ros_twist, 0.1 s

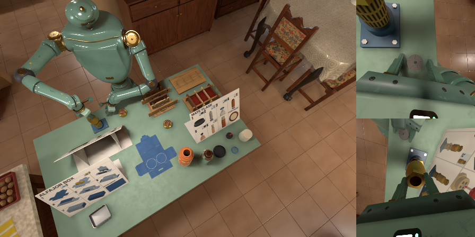R 477 -109 194, -1 0 -100, 57 82 0, 42. L 360 -58 18, 12 -55 -82, -97 -23 1, 58. Base. Camera 1009 458 1303, -39 4 -92, 7 100 2

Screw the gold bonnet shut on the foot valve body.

right_twist: {linear: {x: 0.000, y: 0.000, z: 0.000}, angular: {x: 0.00, y: 0.00, z: 0.00}}
right_gripper: {position: 0.032}
left_twist: {linear: {x: 0.000, y: 0.000, z: 0.000}, angular: {x: 0.00, y: 0.00, z: 0.00}}
left_gripper: {position: 0.058}
cmd_vel: {linear: {x: 0.000, y: 0.000}, angular: {z: 0.00}}
